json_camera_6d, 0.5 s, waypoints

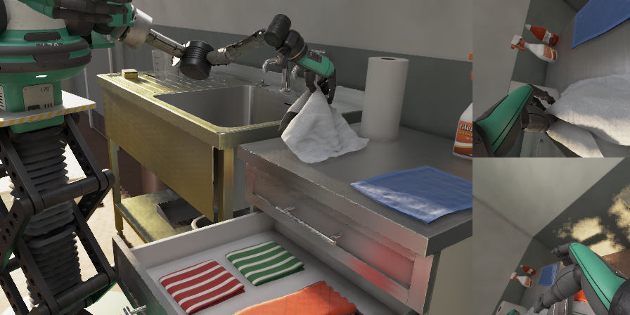R -195 -265 662, 83 -6 56, 54 40 -74, 96, tips 15 -12 123, 21 106 124, 4 106 125, -13 107 122, -28 104 102. L 228 -166 1173, 13 69 71, -98 -3 21, 0, tips 20 -46 122, 25 -73 129, 4 -45 116, -10 -41 110, -22 -44 101. Camera 651, 1 -94 -34
{"right": {"position": [-0.195, -0.265, 0.662], "rotation": [0.178, -0.914, -0.366, 0.536, 0.401, -0.743], "gripper": 0.096, "thumb": [0.015, -0.012, 0.123], "index": [0.021, 0.106, 0.124], "middle": [0.004, 0.106, 0.125], "ring": [-0.013, 0.107, 0.122], "little": [-0.028, 0.104, 0.102]}, "left": {"position": [0.228, -0.166, 1.173], "rotation": [-0.170, 0.720, -0.673, -0.977, -0.033, 0.212], "gripper": 0.000, "thumb": [0.020, -0.046, 0.122], "index": [0.025, -0.073, 0.129], "middle": [0.004, -0.045, 0.116], "ring": [-0.010, -0.041, 0.110], "little": [-0.022, -0.044, 0.101]}}

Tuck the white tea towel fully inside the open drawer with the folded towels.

{"right": {"position": [-0.195, -0.265, 0.662], "rotation": [0.178, -0.914, -0.365, 0.536, 0.401, -0.743], "gripper": 0.096, "thumb": [0.015, -0.012, 0.123], "index": [0.021, 0.106, 0.124], "middle": [0.004, 0.106, 0.125], "ring": [-0.013, 0.107, 0.122], "little": [-0.028, 0.104, 0.102]}, "left": {"position": [0.228, -0.167, 1.173], "rotation": [-0.169, 0.720, -0.673, -0.977, -0.030, 0.212], "gripper": 0.000, "thumb": [0.019, -0.047, 0.121], "index": [0.025, -0.073, 0.129], "middle": [0.005, -0.043, 0.115], "ring": [-0.010, -0.042, 0.110], "little": [-0.022, -0.045, 0.101]}}
